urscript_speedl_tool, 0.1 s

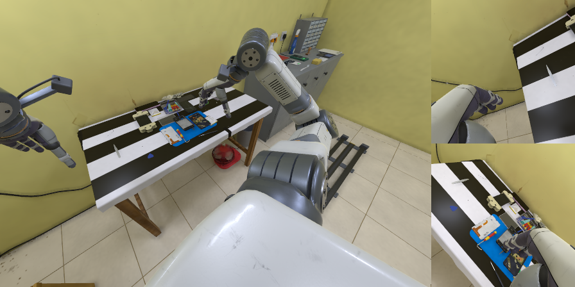R -4 289 448, 0 100 0, -82 0 57, 96, tips 15 -12 123, 21 106 124, 4 106 125, -13 107 122, -28 104 102. L -400 285 240, 0 100 0, 82 0 -57, 96, tips 15 12 123, 21 -106 124, 4 -106 125, -13 -107 122, -28 -104 102. Base. Camera 569, 0 72 69, 100 0 0

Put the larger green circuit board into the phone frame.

speedl(in_tool([0.000, 0.000, 0.000, 0.00, 0.00, 0.00]), a=5) # right
rq_move(0) # right
set_thumb([0.000, 0.000, 0.000]) # right
set_index([0.000, 0.000, 0.000]) # right
set_middle([0.000, 0.000, 0.000]) # right
set_ring([0.000, 0.000, 0.000]) # right
set_little([0.000, 0.000, 0.000]) # right
speedl(in_tool([0.000, 0.000, 0.000, 0.00, 0.00, 0.00]), a=5) # left
rq_move(0) # left
set_thumb([0.000, 0.000, 0.000]) # left
set_index([0.000, 0.000, 0.000]) # left
set_middle([0.000, 0.000, 0.000]) # left
set_ring([0.000, 0.000, 0.000]) # left
set_little([0.000, 0.000, 0.000]) # left
set_base([-0.054, -0.186, 0.52])
